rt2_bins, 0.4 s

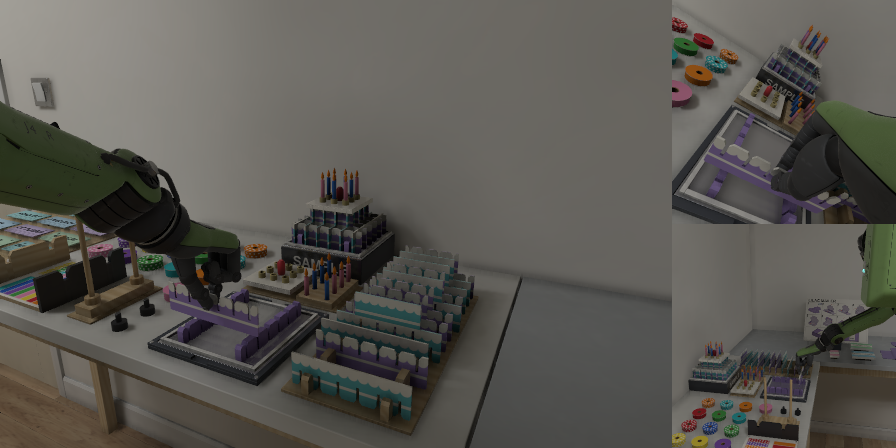R 306 -345 85, 14 2 -99, 98 -17 14, 0, tips 15 40 125, 16 53 126, 6 44 66, -10 41 59. Base. Camera -161 -729 367, 88 37 -29, 39 -92 0

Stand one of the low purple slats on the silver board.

0 128 128 117 128 128 128 255 128 128 128 128 128 128 128 128 128 128 128 128 128 128 128
